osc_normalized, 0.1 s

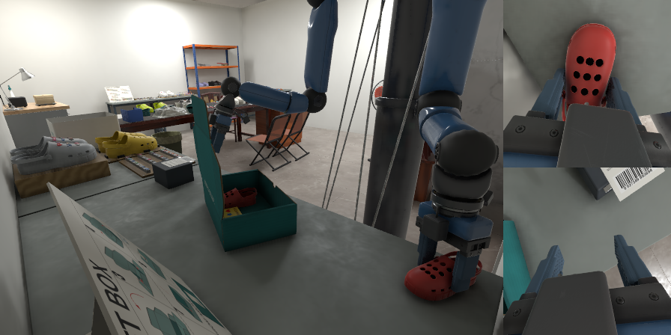R 476 -333 135, 37 -6 -93, -17 -99 0, 71. L 319 388 29, 5 6 -100, -25 -96 -7, 57. Base. Camera 798 557 387, -44 -83 -34, -87 49 -4

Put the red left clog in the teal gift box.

[0.000, 0.000, 0.000, 0.000, 0.000, 0.000, -0.50, -0.003, 0.000, 0.001, 0.000, 0.000, 0.000, -0.16, 0.000, 0.000, 0.000]
